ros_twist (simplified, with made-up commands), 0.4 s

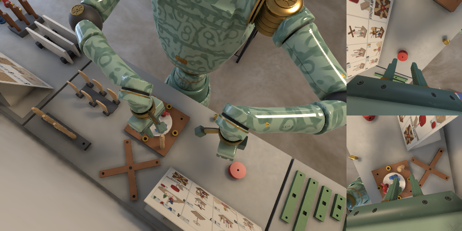R 486 93 220, 3 23 -97, 100 -9 1, 29. L 412 333 229, -2 22 -98, -98 -20 -2, 38. Base. Camera 642 237 832, -36 -18 -92, -54 84 5

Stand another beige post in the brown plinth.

right_twist: {linear: {x: 0.112, y: -0.231, z: 0.017}, angular: {x: 0.00, y: 0.01, z: -1.22}}
right_gripper: {position: 0.045}
left_twist: {linear: {x: 0.000, y: 0.000, z: 0.000}, angular: {x: 0.00, y: 0.00, z: 0.00}}
left_gripper: {position: 0.038}
cmd_vel: {linear: {x: 0.000, y: 0.000}, angular: {z: 0.000}}
